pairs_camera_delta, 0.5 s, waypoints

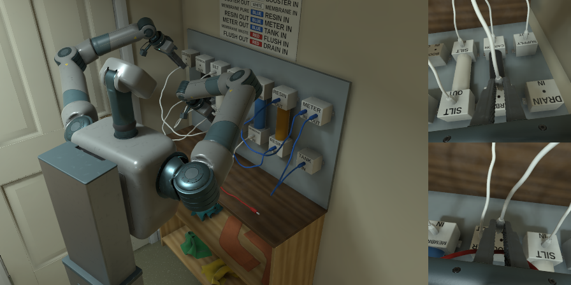R 15 -81 1699, 50 50 70, -58 -41 71, 14. L -152 -364 1738, 50 44 74, -64 -38 66, 15. Base. Camera 1042, -2 -85 -52

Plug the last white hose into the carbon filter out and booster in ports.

R: position x=+22 y=-8 z=+26 rotation rx=+0.5 ry=-2.3 rz=-1.2 grip=-14 | L: position x=+26 y=-1 z=+16 rotation rx=+0.3 ry=+1.9 rz=+0.9 grip=-14 | base forward=+0 left=+0 turn_left=+0.0
